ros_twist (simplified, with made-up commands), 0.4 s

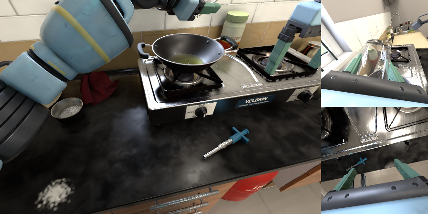R 466 -384 1048, -1 -1 -100, 0 -100 1, 110. L 662 -234 1151, 42 -89 -17, -82 -29 -50, 67. Base. Head -12 45. Camera 219 -17 1230, 69 -15 -71, -21 -98 0

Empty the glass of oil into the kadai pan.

right_twist: {linear: {x: 0.000, y: 0.000, z: 0.000}, angular: {x: 0.00, y: 0.00, z: 0.00}}
right_gripper: {position: 0.110}
left_twist: {linear: {x: 0.000, y: 0.000, z: 0.000}, angular: {x: 0.00, y: 0.00, z: 0.00}}
left_gripper: {position: 0.061}
cmd_vel: {linear: {x: 0.000, y: 0.000}, angular: {z: 0.000}}
head: {pan: 0.00, tilt: 0.00}
